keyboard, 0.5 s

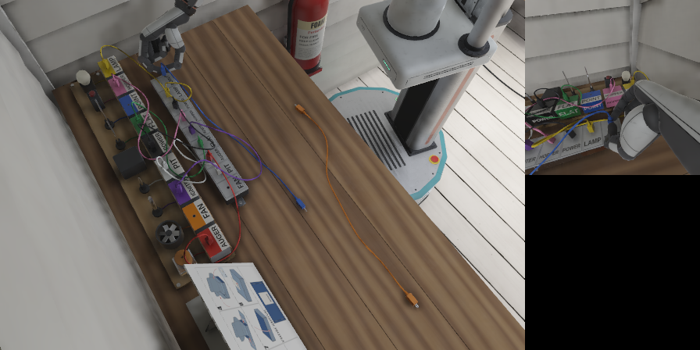R -304 1052 894, 3 77 -64, -100 1 -3, 0, tips 23 51 154, 26 79 157, 9 65 88, -15 62 78, -32 60 71. Base. Camera 1119, 0 89 46, 100 0 0

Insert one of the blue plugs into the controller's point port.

> a9 f13 s7 k1 l1 middle 0 -1 2 ring 0 0 2 little 1 -1 2
